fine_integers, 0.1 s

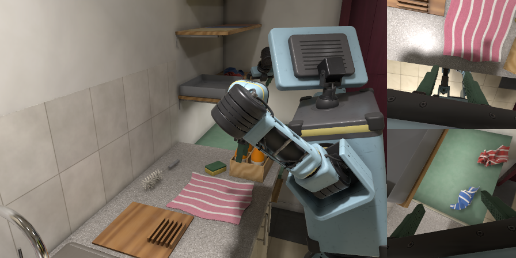R 407 -551 1284, 35 -50 -79, -82 -58 0, 110. L 296 113 1184, 14 -1 -99, -4 -100 0, 49. Base. Camera 43 1054 1659, 39 -85 -36, -91 -41 -2
40745,-55071,128404,24163,-12481,8246,11000,29573,11347,118426,31287,-663,2223,4893,0,0,0

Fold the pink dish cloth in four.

40518,-54755,128402,24184,-12465,8270,11000,29648,11422,118076,31325,19,2226,4893,-13,27,1
